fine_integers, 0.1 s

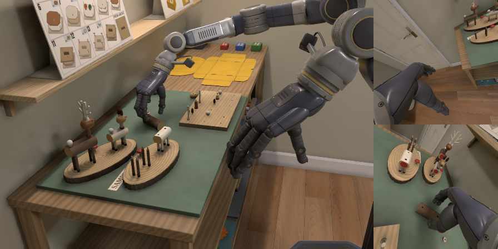R 650 -177 60, 2 2 -100, 70 71 3, 47, tips 15 16 124, 23 78 125, 6 78 125, -10 40 66, -22 39 60. L 374 380 234, 0 0 -100, -99 -17 0, 96, tips 15 12 123, 21 -106 124, 4 -106 125, -13 -107 122, -28 -104 102. Base. Camera 475 897 565, 5 -89 -45, -100 -4 -3
64981,-17725,6008,11912,28961,447,4704,1502,1570,12426,2350,7756,12550,629,7792,12516,-975,4023,6560,-2153,3887,5977,37390,38001,23364,23975,-20242,16,9600,1508,1204,12307,2107,-10568,12423,400,-10621,12530,-1252,-10688,12155,-2813,-10438,10221,0,0,0

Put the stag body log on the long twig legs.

65029,-17811,4538,11917,28964,442,4708,1515,1557,12425,2347,7733,12551,627,7847,12489,-978,4024,6519,-2136,3891,5987,37394,38010,23357,23977,-20246,10,9600,1508,1204,12307,2108,-10568,12423,401,-10621,12530,-1252,-10688,12155,-2813,-10438,10221,-5,23,-1
